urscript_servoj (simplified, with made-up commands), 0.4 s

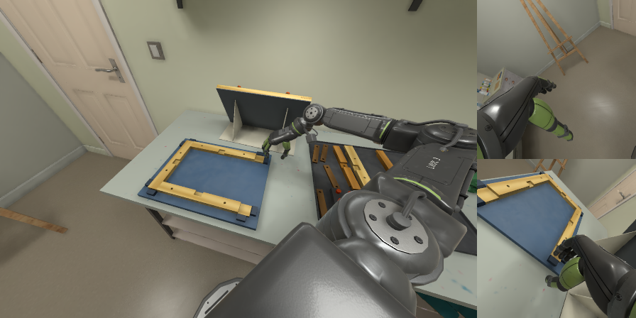R joints 92 98 -103 98 117 -53 -53, 370 -477 78, 0 -1 -100, 76 65 -1, 48, tips 15 15 124, 21 78 126, 4 78 126, -13 79 122, -28 80 109. L joints 34 115 10 112 99 -100 52, 297 448 422, 0 0 -100, -82 -57 0, 96, tips 15 12 123, 21 -106 124, 4 -106 125, -13 -107 122, -28 -104 102. Torso joints 377. Base. Head -38 45. Camera 83 -51 548, 55 -44 -71, -62 -78 0
right: servoj([1.6080, 1.7149, -1.7979, 1.7134, 2.0408, -0.9324, -0.9235])
right: rq_move(128)
right: set_thumb([0.015, 0.015, 0.124])
right: set_index([0.021, 0.078, 0.126])
right: set_middle([0.004, 0.078, 0.126])
right: set_ring([-0.013, 0.079, 0.122])
right: set_little([-0.028, 0.080, 0.109])
left: servoj([0.6000, 1.9994, 0.1764, 1.9595, 1.7287, -1.7430, 0.9053])
left: rq_move(0)
left: set_thumb([0.015, 0.012, 0.123])
left: set_index([0.021, -0.106, 0.124])
left: set_middle([0.004, -0.106, 0.125])
left: set_ring([-0.013, -0.107, 0.122])
left: set_little([-0.028, -0.104, 0.102])
set_torso([0.377])
set_base([0.000, 0.000, 0.0000])
set_head([-0.6698, 0.7859])

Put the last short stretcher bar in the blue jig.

right: servoj([1.6097, 1.8313, -1.7944, 1.5152, 2.1834, -1.1202, -1.2534])
left: servoj([0.6013, 1.9980, 0.1746, 1.9621, 1.7276, -1.7428, 0.9068])
